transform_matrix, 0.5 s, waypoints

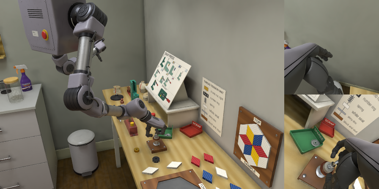R 224 -407 72, 0 0 -100, 82 -57 0, 25, tips 15 19 109, 23 74 110, 5 44 74, -11 40 66, -27 37 59. L 546 418 300, 38 6 -92, 2 -100 -5, 96, tips 15 12 123, 26 -105 124, 5 -106 125, -16 -106 122, -40 -102 103. Camera -637 -1060 779, 70 60 -40, 64 -77 -4
right matrix: 0.565 0.825 -0.001 0.224 0.825 -0.565 0.001 -0.407 0.000 -0.001 -1.000 0.072; gripper: 0.025; thumb: 0.015 0.019 0.109; index: 0.023 0.074 0.110; middle: 0.005 0.044 0.074; ring: -0.011 0.040 0.066; little: -0.027 0.037 0.059
left matrix: 0.925 0.017 0.380 0.546 -0.005 -0.998 0.055 0.418 0.380 -0.053 -0.923 0.300; gripper: 0.096; thumb: 0.015 0.012 0.123; index: 0.026 -0.105 0.124; middle: 0.005 -0.106 0.125; ring: -0.016 -0.106 0.122; little: -0.040 -0.102 0.103

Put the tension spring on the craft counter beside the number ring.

right matrix: 0.566 0.825 -0.001 0.223 0.825 -0.566 0.001 -0.407 0.000 -0.001 -1.000 0.072; gripper: 0.014; thumb: 0.015 0.024 0.109; index: 0.022 0.064 0.110; middle: 0.005 0.043 0.074; ring: -0.012 0.041 0.066; little: -0.027 0.038 0.059
left matrix: 0.925 0.017 0.380 0.546 -0.005 -0.998 0.056 0.418 0.380 -0.053 -0.923 0.301
